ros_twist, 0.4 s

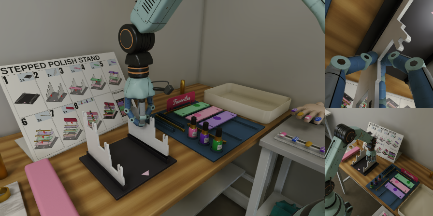R 463 132 96, -2 0 -100, -21 98 0, 0, tips 0 -10 145, 5 5 143, -5 5 144. Base. Camera -47 385 393, 77 -50 -40, -54 -84 1

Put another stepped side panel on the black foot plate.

twist: {linear: {x: 0.000, y: -0.001, z: -0.030}, angular: {x: 0.00, y: 0.00, z: 0.00}}
gripper: {position: 0.016}
thumb: {thumb_x: 0.000, thumb_y: 0.000, thumb_z: 0.000}
index: {index_x: 0.000, index_y: 0.002, index_z: 0.000}
middle: {middle_x: 0.000, middle_y: 0.000, middle_z: 0.000}
cmd_vel: {linear: {x: 0.000, y: 0.000}, angular: {z: 0.000}}
